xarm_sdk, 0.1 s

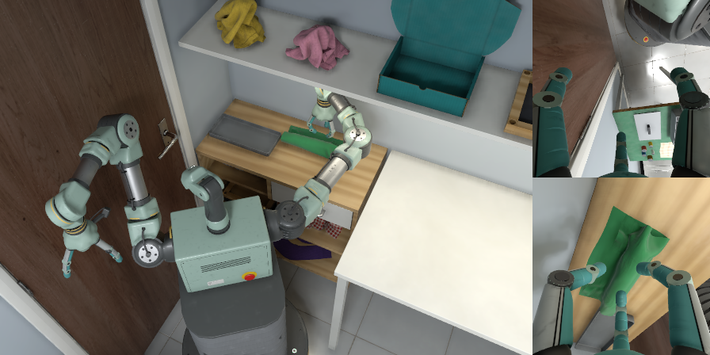R 544 -472 96, 0 0 -100, -77 64 0, 50, tips 0 -33 147, 29 16 146, -29 17 147. L 15 369 345, 3 6 -100, -37 -93 -7, 142, tips 0 82 147, 71 -41 147, -71 -41 147. Base. Camera -791 -38 1579, 61 -9 -79, -20 -98 -5
right.set_servo_cartesian([543.8, -471.8, 96.1, 179.8, 0.0, -129.5])
right.set_gripper_position(301)
right.move_thumb(0.0, -33.2, 146.6)
right.move_index(28.9, 16.4, 146.3)
right.move_middle(-28.7, 16.5, 146.5)
left.set_servo_cartesian([15.1, 369.4, 345.1, -176.0, -0.4, -21.6])
left.set_gripper_position(850)
left.move_thumb(0.0, 82.0, 146.6)
left.move_index(71.1, -41.0, 146.5)
left.move_middle(-71.1, -41.0, 146.5)
base.move(0.0, 0.0, 0.0)

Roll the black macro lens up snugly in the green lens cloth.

right.set_servo_cartesian([552.3, -443.3, 94.5, 179.7, 0.0, -129.5])
right.set_gripper_position(304)
right.move_thumb(0.0, -33.6, 146.3)
right.move_index(29.3, 16.8, 146.7)
right.move_middle(-29.1, 16.9, 146.9)
left.set_servo_cartesian([15.7, 369.5, 345.1, -176.1, -0.4, -21.6])
base.move(0.1, 0.1, 0.0)
